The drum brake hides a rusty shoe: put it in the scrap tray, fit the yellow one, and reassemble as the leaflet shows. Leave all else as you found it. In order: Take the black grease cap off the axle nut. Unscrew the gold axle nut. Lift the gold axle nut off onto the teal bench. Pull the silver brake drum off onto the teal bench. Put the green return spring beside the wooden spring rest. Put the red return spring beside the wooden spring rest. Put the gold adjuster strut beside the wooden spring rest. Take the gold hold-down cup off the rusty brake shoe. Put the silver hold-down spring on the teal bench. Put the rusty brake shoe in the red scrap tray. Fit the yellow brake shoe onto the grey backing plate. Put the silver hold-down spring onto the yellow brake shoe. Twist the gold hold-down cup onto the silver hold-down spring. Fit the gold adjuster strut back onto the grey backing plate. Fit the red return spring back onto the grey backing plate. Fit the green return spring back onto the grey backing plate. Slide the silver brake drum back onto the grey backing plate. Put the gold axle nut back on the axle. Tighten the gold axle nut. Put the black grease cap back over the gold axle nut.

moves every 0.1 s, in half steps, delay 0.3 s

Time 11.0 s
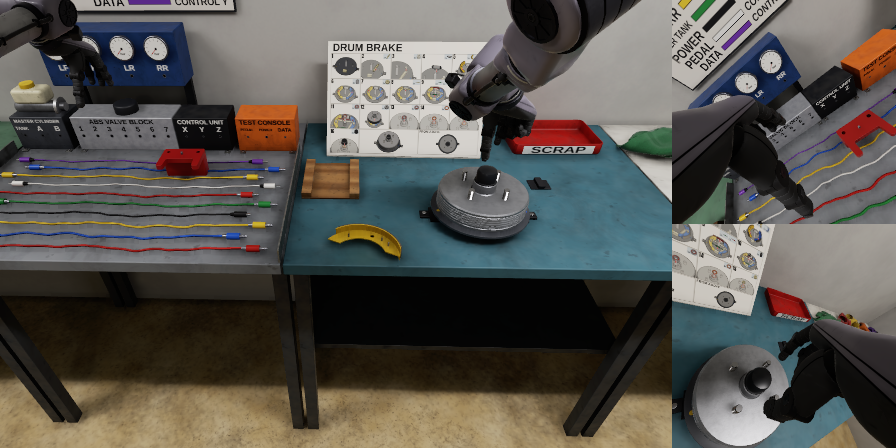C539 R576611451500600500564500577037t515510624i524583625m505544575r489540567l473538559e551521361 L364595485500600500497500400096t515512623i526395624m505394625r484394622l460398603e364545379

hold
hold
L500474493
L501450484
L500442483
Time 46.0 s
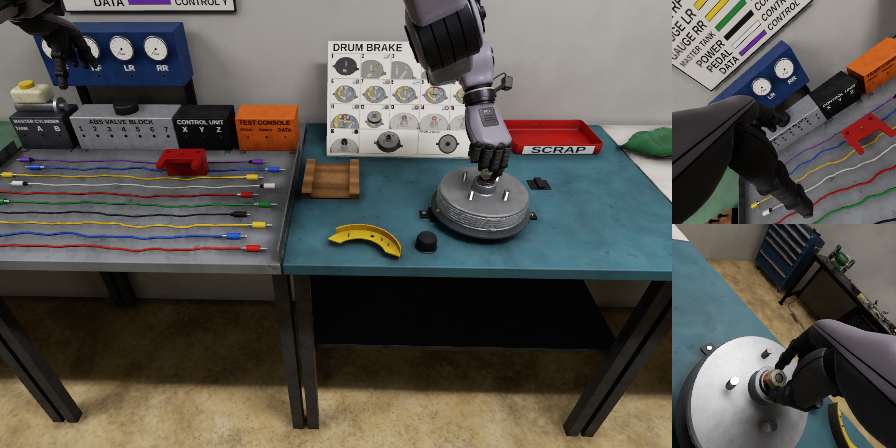C539 R577628453499600500531501405011t515528625i522564626m505543574r489540566l473538559e535545413 L362584480500600500500500400096t515512623i526395624m505394625r484394622l460398603e359542375

R502498499502396499500i499485495m500500497r500500497l500500498
R503500498502392499500m500500497r500500497l500500498
R504498499502394499500t503516495m500500497r500500497l500500498
R504498499502394499500
R504500499502396499500m500500497r500501497l500501498
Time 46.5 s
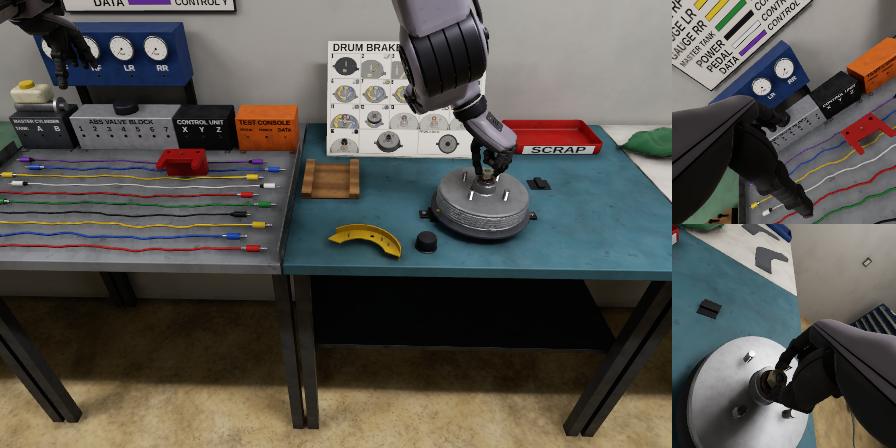C539 R577628453499600500595501470008t514529624i522562625m505543569r489540561l473538555e531546392 L362583480500600500500500400096t515512623i526395624m505394625r484394622l460398603e359542375

R504498499503402500500
R502498499503438500500
Rm500501498r500501499l500501499
hold
R503500498501500502500
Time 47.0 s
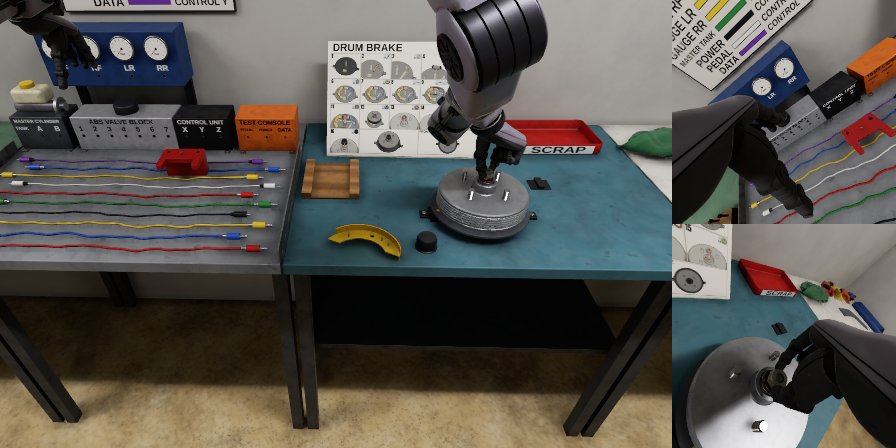C539 R578628453500600500581500558008t514529624i522563625m505543565r488541557l473539552e539536374 L362583480500600500500500400096t515512623i526395624m505394625r484394622l460398603e359542375

hold
R502498499
hold
Rt502512497i499488496r500501500l500501499
R502500499500502500500t501504499i500496499l500500499
R502500499500504500500t500499500i500501500r500499500l500499500
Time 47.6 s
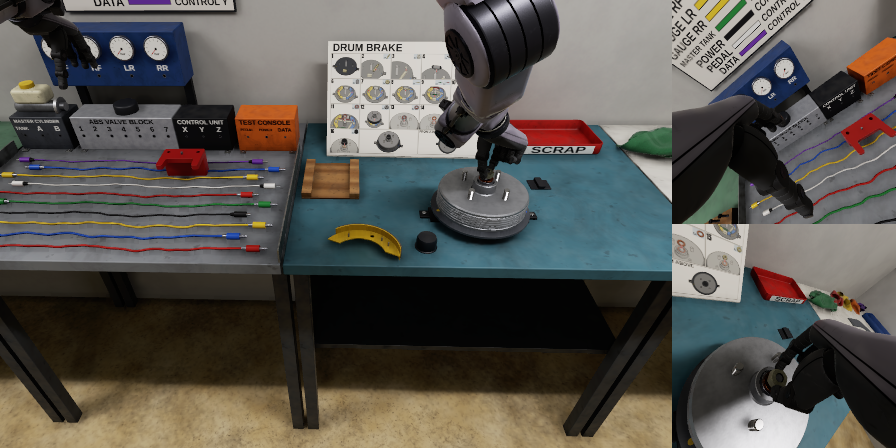C539 R578628454500600501579500562009t514530624i522563625m505544563r488542556l472540552e541534372 L362583480500600500500500400096t515512623i526395624m505394625r484394622l460398603e359542375

R502500499500508500500r500499500l500499501
R502500499500512500500i500501500
R500500500500522500500t500499500i500501500
R498498501500538500500t500497500i500503500
R498500501500568500500t500494500i500506500m500499503r500499503l500500502
R497500500498592501500t501495500m500500506r500499505l500499504
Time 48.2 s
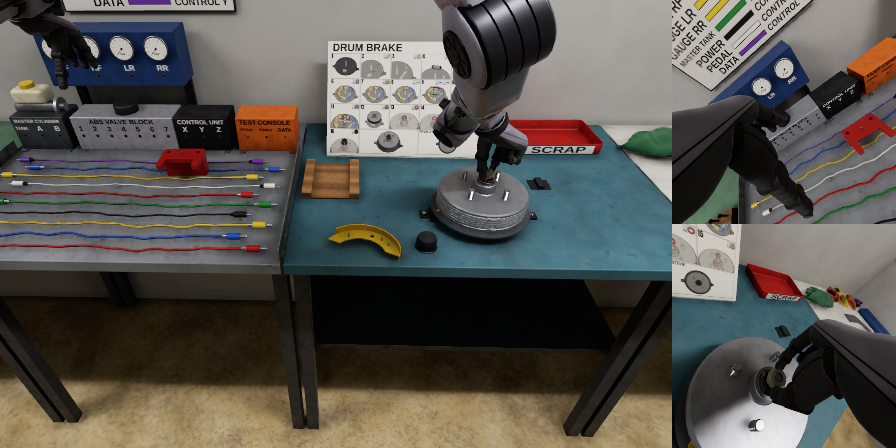C539 R578628453500600501582500557012t514528624i522564626m505544563r488542556l472539552e540535373 L362584480500600500500500400096t515512623i526395624m505394625r484394622l460398603e359542375

R496500501498604501500t501498500m500500506r500499507l500498505
R497500502498606501500m500500506r500499506l500499504
R497500502497608500500m500499505r500499504l500500503
R497500502497606500500m500500504r500500502l500500502
R497500502498606501500r500500501
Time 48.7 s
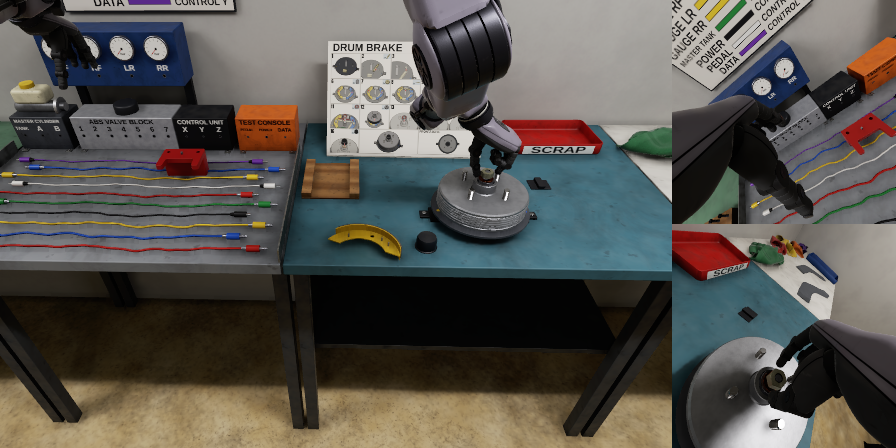C539 R578628453499600501600501496020t515522624i523570626m505544568r489541561l473538556e533543383 L362583480500600500500500400096t515512623i526395624m505394625r484394622l460398603e359542375

R498498501498606501500r500500501l500500501
R500498503498606501500
R500498503498602501500
R500498503497566502500
hold
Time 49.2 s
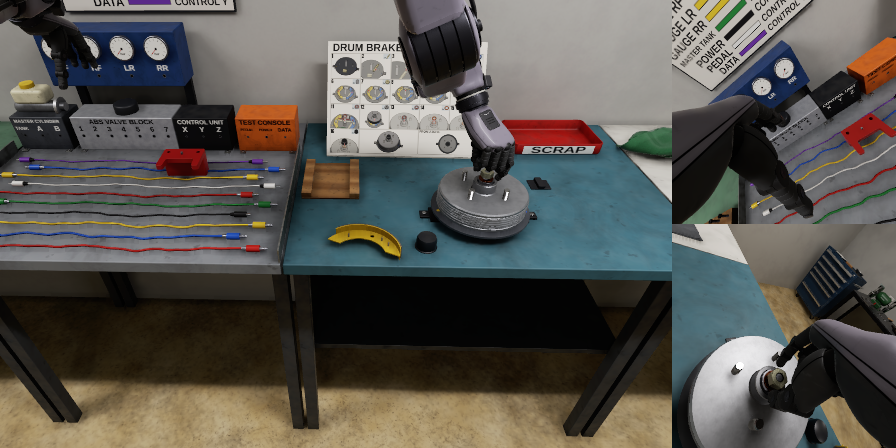C539 R577628453500600502553502415019t515523624i523571626m505544574r489540565l473538559e532546406 L362583480500600500500500400096t515512623i526395624m505394625r484394622l460398603e359542375

hold
R500500500500500500500
hold
Ri500498500
R500502497500498500500t500504501i499494500
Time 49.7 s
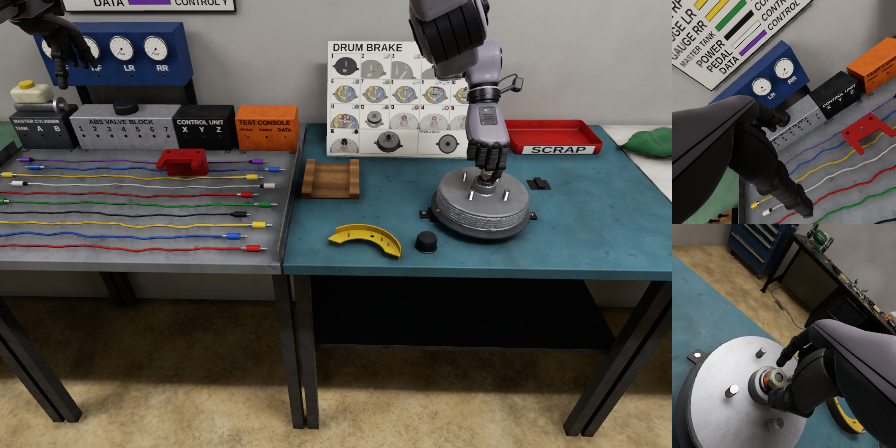C539 R576628454499600500507500400019t515523624i523571626m505544574r489540566l473538559e537544417 L362584480500600500500500400096t515512623i526395624m505394625r484394622l460398603e359542375

R500502497499496498500t500508501i499491500
R499502498499494498500t500510500i499494500
R498500501500490500500t500505500i499494500
R500500500500478500500t501504498i500495498
R500502497500460500500t501510497i499488496m500500497r500501498l500500498
R500502497500432500500t502517494i499483493r500500497
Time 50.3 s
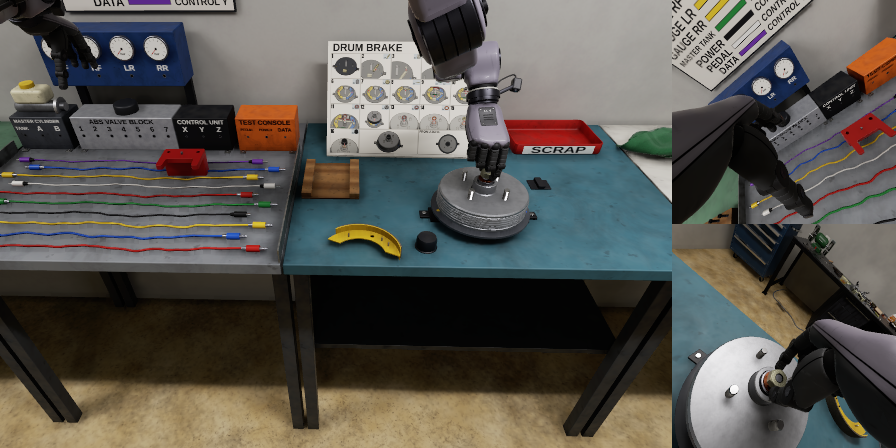C539 R577628454500600500509500400011t515528625i522564626m505544574r489540566l473538559e536544416 L362583480500600500500500400096t515512623i526395624m505394625r484394622l460398603e359542375

R503500498502408499500m500500497r500500497l500500497
R502500499502396499500t502518495i499483494m500500497r500500497
R503498498500392500500m500500497r500500497l500500498
R503498498500394500500m500500497r500500497l500500498
R503500498502394499500
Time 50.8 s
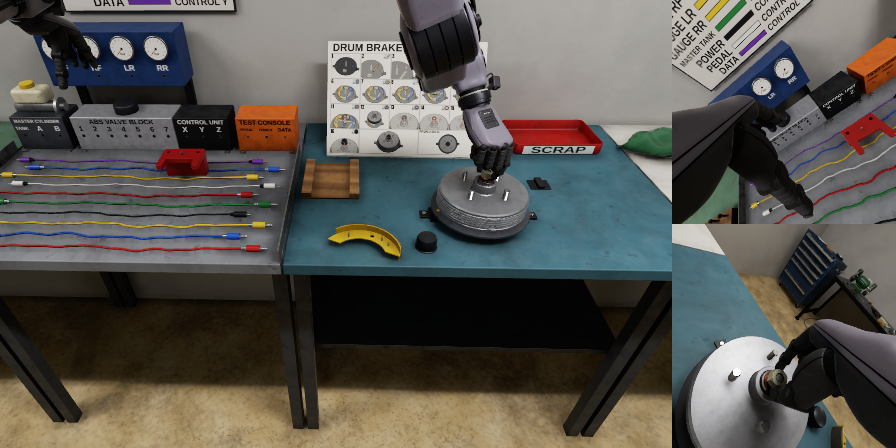C539 R577628453500600500554500416009t514529624i522562625m505544571r489540563l473538557e532547406 L362583480500600500500500400096t515512623i526395624m505394625r484394622l460398603e359542375

R503500498502392499500m500500497r500501497l500501498
R504498499502394499500
R504498499502392499500t503517495m500500497r500501498l500501498
R503500500502402499500
R502498499501436502500m500501498r500501499l500501498
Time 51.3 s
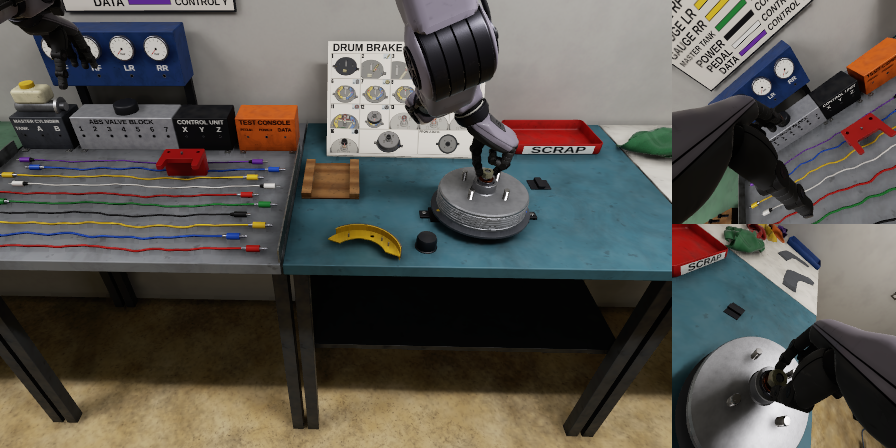C539 R578628453500600500600500498008t514529624i522562626m505544567r489541559l473538554e532543383 L362583480500600500500500400096t515512623i526395624m505394625r484394622l460398603e359542375

hold
hold
hold
R502500499500502500500t503513496i499487495r500501499
R502500499500504500500t501504499i500495499r500501500
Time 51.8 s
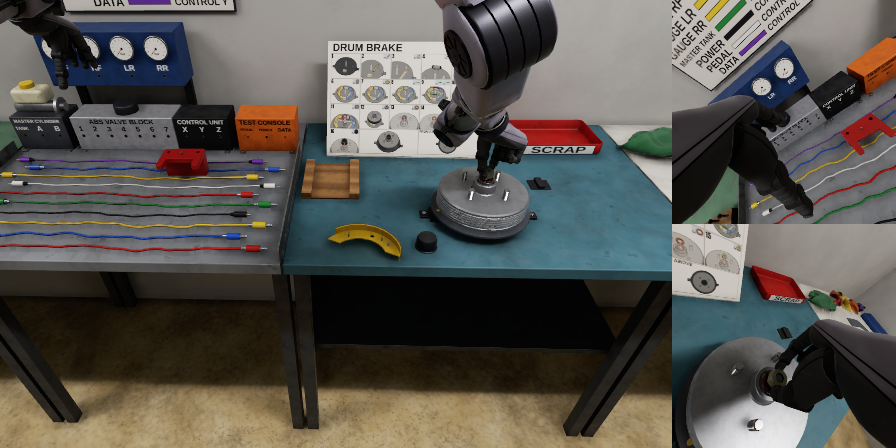C539 R578628454500600500579500561009t514529624i522562626m505545563r488542557l472540552e540535372 L362584480500600500500500400096t515512623i526395624m505394625r484394622l460398603e359542375

R502500499500506500500t500499500i500501500r500499500
R500500497500510500500r500499501
R500500497500524500500i500501500
R500500500500540500500t500499500
R498500501500568500500t500497500i500502500
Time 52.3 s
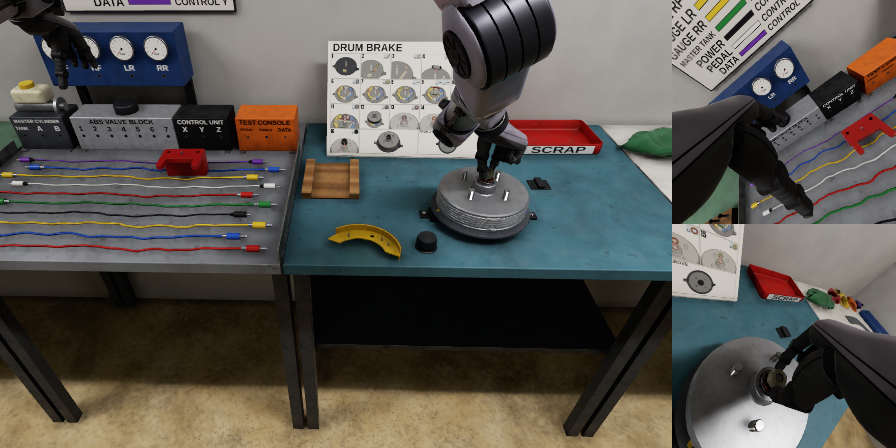C539 R578628453500600500581500559011t514528624i522564626m505545563r488542556l472540551e540535373 L362583480500600500500500400096t515512623i526395624m505394625r484394622l460398603e359542375

R496500501500592500500t500493500i500507500m500499503r500499502l500499502
R496500501500604500500t501494500i501507499m500500506r500499505l500499504
R496500501500606500500t501497500i500504500m500500506r500499505l500499504
R497500502498606501500t501500500i500501500m500500506r500499506l500499505
R497500502498608501500m500499505l500499504
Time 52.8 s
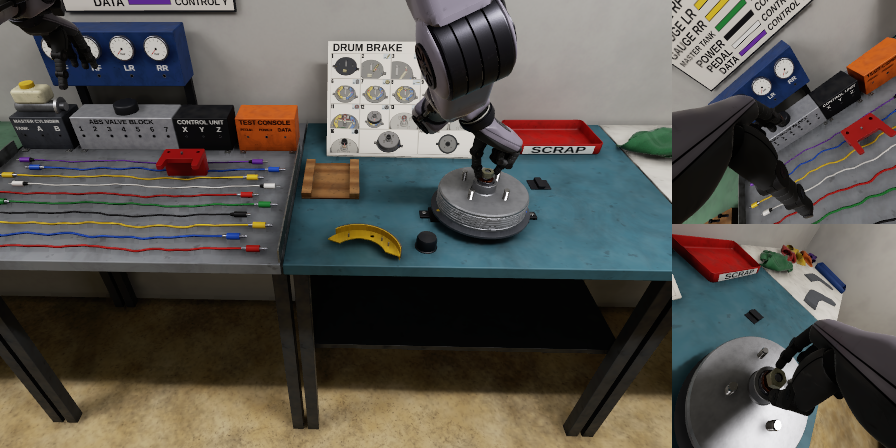C539 R578628453500600501600500505018t514523624i522569626m505544565r488541558l472539552e534541379 L362584480500600500500500400096t515512623i526395624m505394625r484394622l460398603e359542375

R497498502497606500500t500501500i500499500m500499504r500500503l500499503
R498498501497604500500
R498498504498606501500r500500501l500500501
R501498504498600501500m500500501
R501498504498564501500
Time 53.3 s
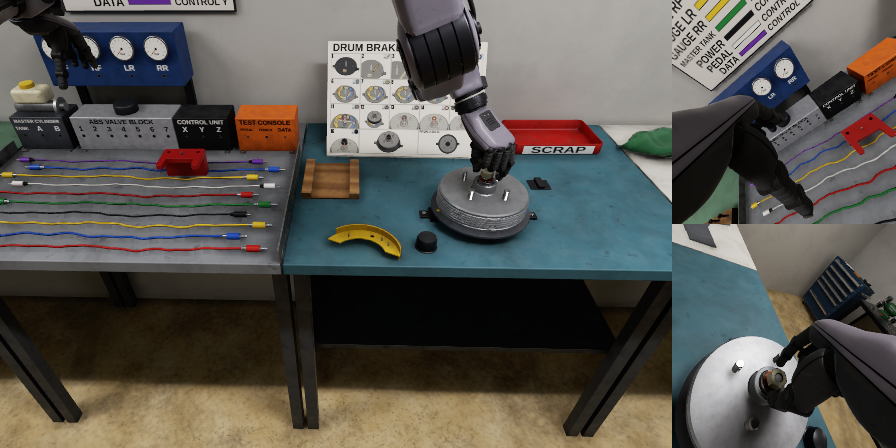C539 R577628453500600501560501420020t515522624i523571626m505543573r489540565l473538559e531547402 L362584480500600500500500400096t515512623i526395624m505394625r484394622l460398603e359542375

R500498500498526501500
hold
hold
R503502500501490502500t500502500i500497500
R501502502501482502500t500505500i499494500
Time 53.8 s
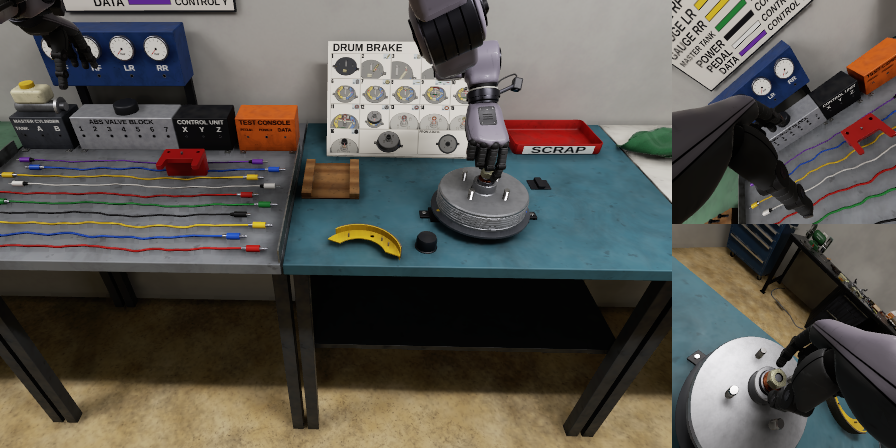C539 R576627453500600500506500400020t515522624i523570626m505543574r489540566l473538559e536544417 L362584480500600500500500400096t515512623i526395624m505394625r484394622l460398603e359542375

R500500500500482500500t500509500i499494500
R500500500500484500500t500505500i499494500
R502500499500476500500t500505500i499494500
R500500497500462500500t501504499i500495498
R500502497500434500500t501511497i499489496m500500497r500500498l500500498
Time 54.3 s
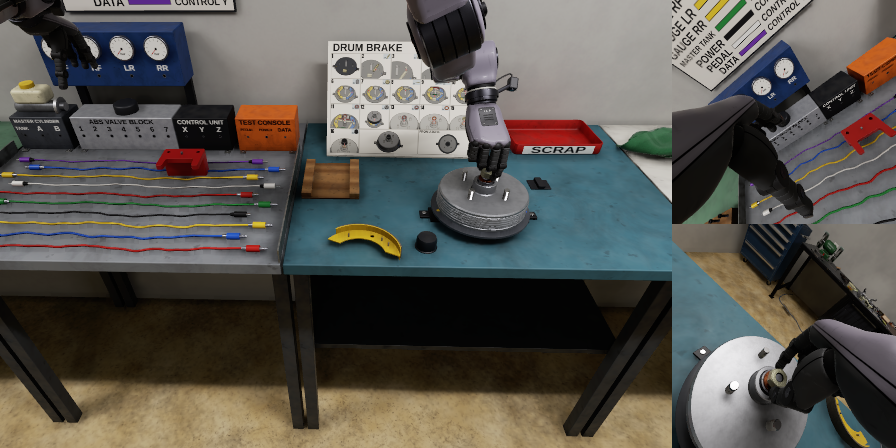C539 R577628454500600500517500401011t515528625i522565626m505543574r489540566l473538559e536544415 L362583480500600500500500400096t515512623i526395624m505394625r484394622l460398603e359542375

R502502499502410499500t502517494i499484493r500500497
R502500499502400499500t502517494i499484494m500500497r500500497l500500497
R503500498502396499500t502518495i499483494m500500497r500500497
R503498498502396499500m500500497r500500497l500500498
R503498498502398499500t503517495m500500497r500500497l500500498
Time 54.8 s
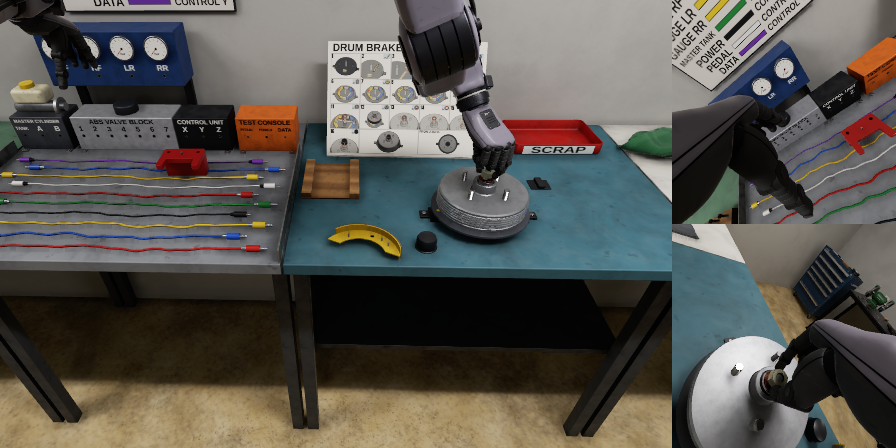C539 R577628453499600500567501426008t515529624i522562625m505543572r489540564l473538557e532547405 L362583480500600500500500400096t515512623i526395624m505394625r484394622l460398603e359542375

R503500498502398499500t503518495m500500497r500500497l500500498
R504500499502398499500
R504498499502396499500m500500497r500501497l500501498
R504498499503402500500
R503498498503438500500
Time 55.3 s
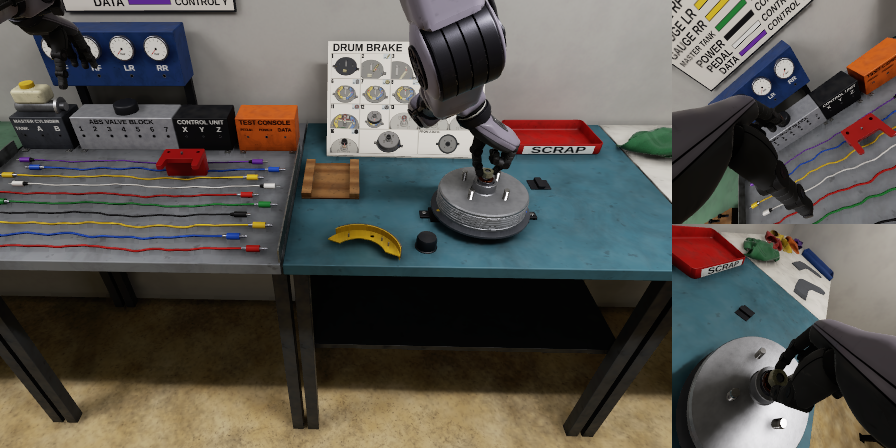C539 R578628453500600500599500510008t514529624i522562625m505544567r489540559l473538554e533543382 L362583480500600500500500400096t515512623i526395624m505394625r484394622l460398603e359542375

Rm500501498r500502499l500501498
R502500499
hold
Rt502513496i499487495l500501500
R503500500500502500500t501504499i500495499l500500501
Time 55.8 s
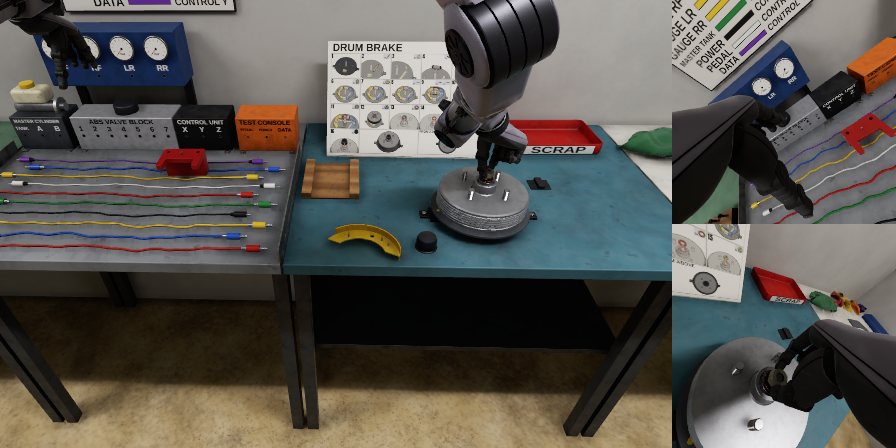C539 R578628454500600501578500562008t514530624i522563626m505544563r488543556l472539551e541534372 L362583480500600500500500400096t515512623i526395624m505394625r484394622l460398603e359542375

R503500500500504500500t500499500i500501500r500499500
R502500499500506500500
R502500499500510500500i500501500
R500500500500524500500t500500499i500501500
R500500500500540500500t500498500i500503500
R498500501498568501500t500494500i500506500m500499504r500499503l500499502
